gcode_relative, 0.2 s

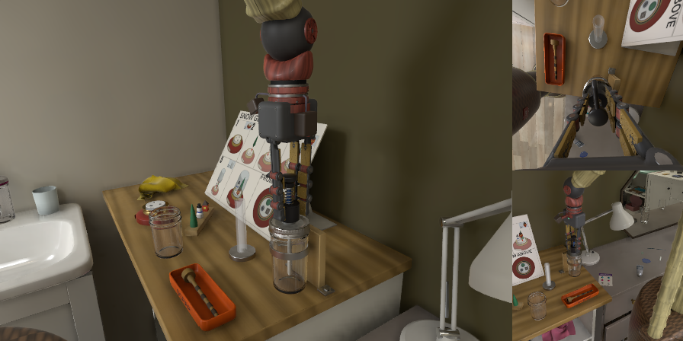R 494 233 161, 0 0 -100, 96 27 0, 33. Camera 213 -225 382, 42 87 -28, 90 -44 -3

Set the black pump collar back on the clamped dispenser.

G91 G1 X0.1 Y0.4 Z-0.1 A-0.2 B-0.2 C-23.7 S0.0
